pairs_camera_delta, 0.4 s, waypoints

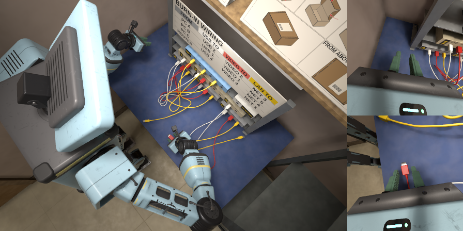R -6 122 1146, -34 -10 93, 72 -67 19, 33. L -143 -398 1138, 54 -25 80, 65 73 -21, 24. Base. Camera 1166, 0 -28 -96

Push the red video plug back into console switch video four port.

R: position x=+0 y=+4 z=+15 rotation rx=-0.4 ry=-0.4 rz=-0.9 grip=-33 | L: position x=+0 y=+0 z=+0 | base forward=+0 left=+0 turn_left=+0.0
